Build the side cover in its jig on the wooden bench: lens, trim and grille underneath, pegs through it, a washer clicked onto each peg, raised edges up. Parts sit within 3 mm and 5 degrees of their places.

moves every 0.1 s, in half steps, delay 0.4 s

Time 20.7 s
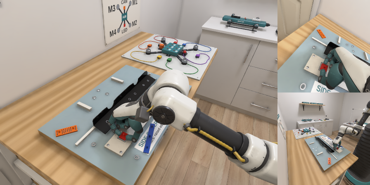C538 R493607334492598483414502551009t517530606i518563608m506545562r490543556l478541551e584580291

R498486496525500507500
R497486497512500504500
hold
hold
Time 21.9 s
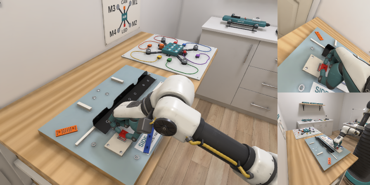C538 R492605334487599496415491552009t517530606i518563608m506545562r490543556l478541551e585581285

R504500494
R504498494
R501498491
R497498493493500499500
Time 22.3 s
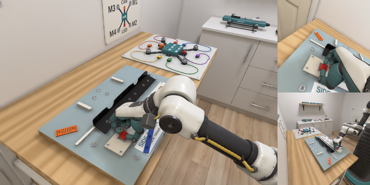C538 R492606334483598490416491553009t517530606i518563608m506545562r490543556l478541551e588581287

R498500496483500496500
R501502502479500496500
R502502504481500495500t501503499
R501500502488500496500
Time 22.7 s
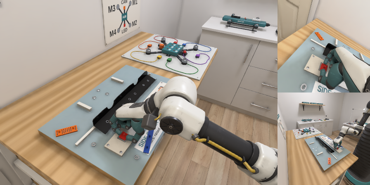C538 R492606333483598488416492553009t517531606i518564609m506545562r490543556l478541551e588581287

hold
hold
Ri501495498
R499498498t500501499i500498499
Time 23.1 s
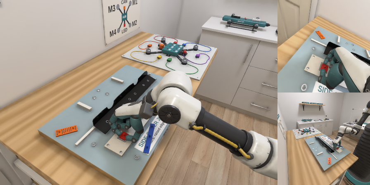C538 R493607333486596476416501554009t517530606i518563608m506545562r490543556l478541551e588580294

Rt500499500i500501500
Rt500496500i500503500
R499498498i500504500
Rm500499503r500499502l500499501
Rm500499504l500498502
